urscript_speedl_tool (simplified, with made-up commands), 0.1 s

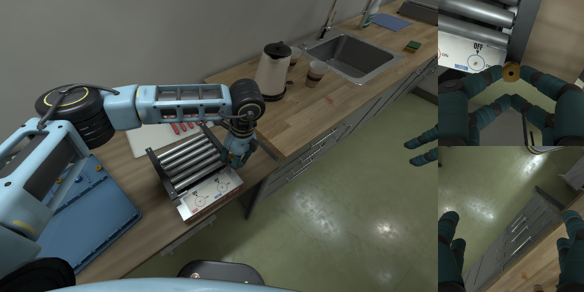R 407 276 168, 0 100 0, -96 0 29, 112, tips 19 -66 131, 19 66 131, -19 66 131, -19 -66 131. L 52 479 297, -1 100 -1, 66 2 75, 13, tips 19 15 129, 19 -15 130, -19 -4 126, -19 5 126. Base. Camera 1346, 0 81 59, 100 0 0

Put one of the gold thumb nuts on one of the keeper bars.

right: speedl(in_tool([0.000, 0.000, 0.000, 0.00, 0.00, 0.00]), a=5)
right: rq_move(0)
right: set_thumb([0.000, 0.000, 0.000])
right: set_index([0.000, 0.000, 0.000])
right: set_middle([0.000, 0.000, 0.000])
right: set_ring([0.000, 0.000, 0.000])
left: speedl(in_tool([-0.002, 0.002, 0.019, 0.00, 0.00, 0.00]), a=5)
left: rq_move(255)
left: set_thumb([0.000, 0.000, 0.000])
left: set_index([0.000, 0.000, 0.000])
left: set_middle([0.000, 0.000, 0.000])
left: set_ring([0.000, 0.000, 0.000])
set_base([0.000, 0.000, 0.00])
